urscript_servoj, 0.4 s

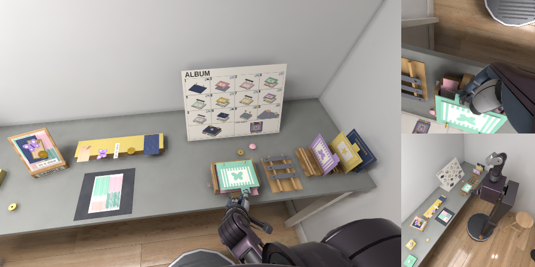R joints -28 11 -18 117 143 66 70, 306 -222 920, 78 -60 -19, -12 15 -98, 0, tips 12 34 103, 19 42 105, 5 43 104, -9 36 47, -19 35 43. Torso joints 864. Base. Camera 120 -20 1576, 57 -14 -81, -24 -97 0
servoj([-0.4968, 0.2002, -0.3190, 2.0486, 2.4967, 1.1521, 1.2213])
rq_move(255)
set_thumb([0.012, 0.034, 0.103])
set_index([0.019, 0.042, 0.105])
set_middle([0.005, 0.043, 0.104])
set_ring([-0.009, 0.036, 0.047])
set_little([-0.019, 0.035, 0.043])
set_torso([0.864])
set_base([0.000, 0.000, 0.0000])

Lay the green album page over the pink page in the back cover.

servoj([-0.4973, 0.1989, -0.3192, 1.9946, 2.4755, 1.0977, 1.2560])
set_thumb([0.018, 0.065, 0.084])
set_index([0.014, 0.022, 0.094])
set_middle([0.004, 0.028, 0.095])
set_ring([-0.009, 0.037, 0.047])
set_little([-0.018, 0.035, 0.043])
set_base([0.000, 0.000, 0.0001])
